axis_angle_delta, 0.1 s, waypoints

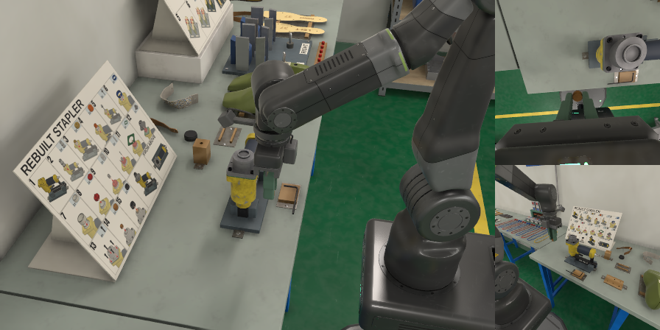R 375 27 977, 0 0 -100, -1 -100 0, 19. Base. Camera 261 821 1673, 15 -77 -62, -98 -20 1

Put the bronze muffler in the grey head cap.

position: 3.5 -4.2 4.2; rotation: -0.74 0.62 -0.26 0.3; gripper: 1.6
base: 0.0 0.0 0.0
